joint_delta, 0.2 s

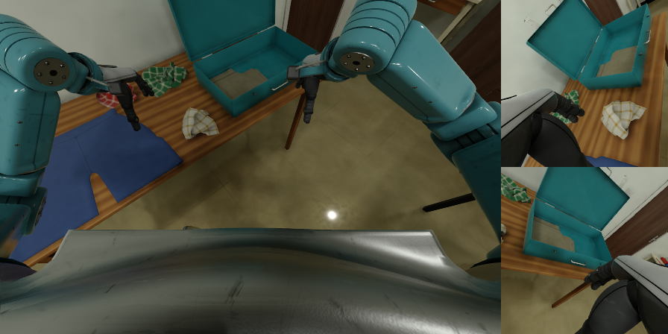R joints 66 34 -54 125 42 -108 66, 454 -132 343, 0 0 -100, 100 0 0, 96, tips 15 -12 123, 21 106 124, 4 106 125. L joints 34 43 -15 129 40 -103 36, 449 277 321, 0 0 -100, -100 0 0, 96, tips 15 12 123, 21 -106 124, 4 -106 125. Torso joints 383. Base. Head 0 63. Camera 108 0 659, 45 0 -89, 0 -100 0

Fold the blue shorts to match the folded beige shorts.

R500501500503500499501500 L499501501502500499501500 B542491516
